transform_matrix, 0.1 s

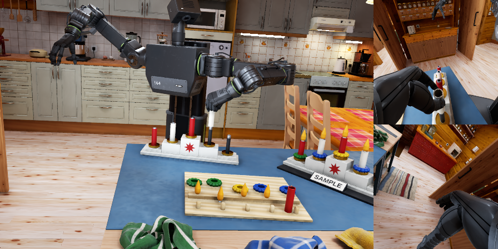R 494 -282 336, 0 0 -100, 100 0 0, 81, tips 13 -10 103, 18 89 104, 3 90 105, -11 90 102, -24 88 86. L 340 306 206, -44 -32 -84, -60 80 1, 8, tips 13 -24 104, 13 -51 105, 5 -38 53, -8 -34 48, -18 -34 43. Base. Camera 1519 724 480, -88 -39 -26, -42 91 7
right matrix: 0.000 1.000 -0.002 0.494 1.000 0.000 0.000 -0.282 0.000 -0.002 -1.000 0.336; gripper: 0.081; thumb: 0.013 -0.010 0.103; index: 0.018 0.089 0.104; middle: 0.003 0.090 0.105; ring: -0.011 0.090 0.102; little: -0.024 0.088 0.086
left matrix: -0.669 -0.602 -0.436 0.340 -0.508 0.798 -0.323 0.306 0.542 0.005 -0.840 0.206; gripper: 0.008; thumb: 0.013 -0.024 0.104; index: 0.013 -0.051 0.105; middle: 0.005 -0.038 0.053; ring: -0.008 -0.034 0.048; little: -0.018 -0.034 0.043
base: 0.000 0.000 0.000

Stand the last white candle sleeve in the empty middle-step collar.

right matrix: 0.000 1.000 -0.001 0.493 1.000 0.000 0.000 -0.282 0.000 -0.001 -1.000 0.337
left matrix: -0.669 -0.602 -0.435 0.339 -0.509 0.798 -0.323 0.307 0.542 0.005 -0.841 0.198; gripper: 0.000; thumb: 0.014 -0.036 0.100; index: 0.015 -0.040 0.102; ring: -0.009 -0.033 0.048
